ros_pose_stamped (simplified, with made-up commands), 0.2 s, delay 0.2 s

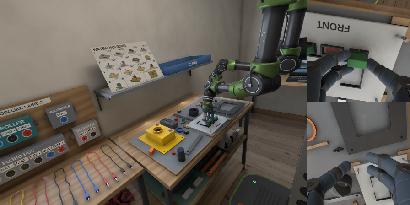R 484 -139 172, 0 0 -100, -98 17 0, 23, tips 0 -21 145, 12 20 147, -12 20 146. L 393 125 65, 0 -5 -100, -4 100 -5, 20, tips 0 19 145, 12 -22 147, -12 -15 145. Base. Camera -70 932 586, 74 -58 -35, -66 -74 -16
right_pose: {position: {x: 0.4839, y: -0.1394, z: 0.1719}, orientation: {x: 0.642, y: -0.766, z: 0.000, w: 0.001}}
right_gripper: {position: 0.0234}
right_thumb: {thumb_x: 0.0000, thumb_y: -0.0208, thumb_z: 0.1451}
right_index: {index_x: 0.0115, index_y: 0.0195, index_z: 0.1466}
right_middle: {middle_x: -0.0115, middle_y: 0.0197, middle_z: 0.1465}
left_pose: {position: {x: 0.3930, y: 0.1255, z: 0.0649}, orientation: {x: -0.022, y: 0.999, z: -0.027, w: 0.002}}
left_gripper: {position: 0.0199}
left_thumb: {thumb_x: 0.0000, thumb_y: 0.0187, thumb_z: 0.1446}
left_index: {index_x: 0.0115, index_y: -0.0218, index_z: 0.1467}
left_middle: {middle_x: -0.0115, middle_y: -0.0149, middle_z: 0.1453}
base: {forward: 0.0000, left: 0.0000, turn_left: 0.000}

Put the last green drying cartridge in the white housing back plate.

right_pose: {position: {x: 0.4839, y: -0.1395, z: 0.1718}, orientation: {x: 0.642, y: -0.766, z: 0.001, w: 0.001}}
right_gripper: {position: 0.0235}
right_thumb: {thumb_x: 0.0000, thumb_y: -0.0202, thumb_z: 0.1450}
right_index: {index_x: 0.0115, index_y: 0.0190, index_z: 0.1466}
right_middle: {middle_x: -0.0115, middle_y: 0.0199, middle_z: 0.1464}
left_pose: {position: {x: 0.3928, y: 0.1256, z: 0.0541}, orientation: {x: -0.024, y: 0.999, z: -0.027, w: 0.002}}
left_gripper: {position: 0.0054}
left_thumb: {thumb_x: 0.0000, thumb_y: 0.0077, thumb_z: 0.1407}
left_index: {index_x: 0.0115, index_y: -0.0058, index_z: 0.1417}
left_middle: {middle_x: -0.0115, middle_y: -0.0129, middle_z: 0.1453}
base: {forward: 0.0000, left: -0.0001, turn_left: 0.000}
